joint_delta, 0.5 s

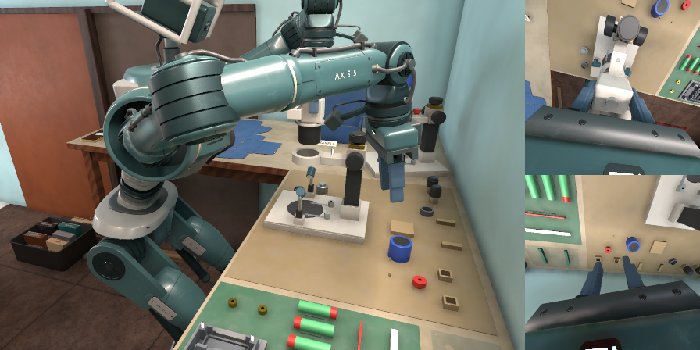R joints 131 52 -118 99 108 -83 33, 486 -279 193, 17 2 -98, -13 99 0, 36. L joints 119 4 -80 84 118 -104 -105, 361 -55 283, 1 0 -100, -18 -98 0, 56. Torso joints 263. Base. Camera 325 -852 472, -9 91 -41, 100 10 -1

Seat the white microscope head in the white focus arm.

R500501500502499501501500 L485501495522491515490490 T501 B500500500
